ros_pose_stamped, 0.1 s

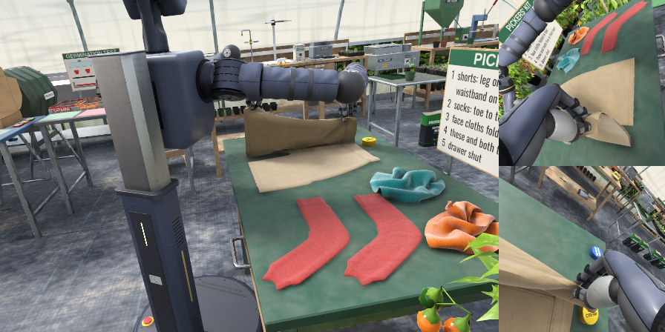R 571 -473 947, 0 0 -100, 95 32 0, 1, tips 15 37 125, 21 54 126, 4 53 126, -13 49 122, -27 49 109. L 376 -150 1041, 0 0 -100, 37 93 0, 0, tips 15 -38 125, 22 -53 126, 5 -52 126, -13 -48 122, -28 -49 110. Base. Camera -798 -662 1317, 84 39 -38, 39 -92 -9
right_pose: {position: {x: 0.5713, y: -0.4730, z: 0.9466}, orientation: {x: -0.583, y: -0.813, z: 0.000, w: 0.001}}
right_gripper: {position: 0.0012}
right_thumb: {thumb_x: 0.0145, thumb_y: 0.0372, thumb_z: 0.1250}
right_index: {index_x: 0.0212, index_y: 0.0535, index_z: 0.1264}
right_middle: {middle_x: 0.0038, middle_y: 0.0532, middle_z: 0.1260}
right_ring: {ring_x: -0.0128, ring_y: 0.0486, ring_z: 0.1223}
right_little: {little_x: -0.0272, little_y: 0.0491, little_z: 0.1087}
left_pose: {position: {x: 0.3757, y: -0.1498, z: 1.0415}, orientation: {x: -0.186, y: -0.983, z: 0.000, w: 0.002}}
left_gripper: {position: 0.0000}
left_thumb: {thumb_x: 0.0154, thumb_y: -0.0383, thumb_z: 0.1250}
left_index: {index_x: 0.0218, index_y: -0.0534, index_z: 0.1263}
left_middle: {middle_x: 0.0051, middle_y: -0.0524, middle_z: 0.1260}
left_ring: {ring_x: -0.0127, ring_y: -0.0475, ring_z: 0.1216}
left_little: {little_x: -0.0280, little_y: -0.0492, little_z: 0.1095}
base: {forward: 0.0000, left: 0.0000, turn_left: 0.000}

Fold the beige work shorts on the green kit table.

right_pose: {position: {x: 0.5879, y: -0.4737, z: 0.9460}, orientation: {x: -0.586, y: -0.811, z: 0.001, w: -0.002}}
right_gripper: {position: 0.0000}
right_thumb: {thumb_x: 0.0206, thumb_y: 0.0790, thumb_z: 0.1020}
right_index: {index_x: 0.0189, index_y: 0.0289, index_z: 0.1143}
right_middle: {middle_x: 0.0049, middle_y: 0.0403, middle_z: 0.1189}
right_ring: {ring_x: -0.0125, ring_y: 0.0473, ring_z: 0.1218}
right_little: {little_x: -0.0271, little_y: 0.0491, little_z: 0.1087}
left_pose: {position: {x: 0.3921, y: -0.1499, z: 1.0417}, orientation: {x: -0.186, y: -0.983, z: 0.000, w: 0.001}}
left_thumb: {thumb_x: 0.0210, thumb_y: -0.0784, thumb_z: 0.1023}
left_index: {index_x: 0.0186, index_y: -0.0298, index_z: 0.1143}
left_middle: {middle_x: 0.0050, middle_y: -0.0391, middle_z: 0.1188}
left_ring: {ring_x: -0.0123, ring_y: -0.0478, ring_z: 0.1219}
left_little: {little_x: -0.0279, little_y: -0.0500, little_z: 0.1095}
base: {forward: -0.0151, left: 0.0000, turn_left: 0.000}
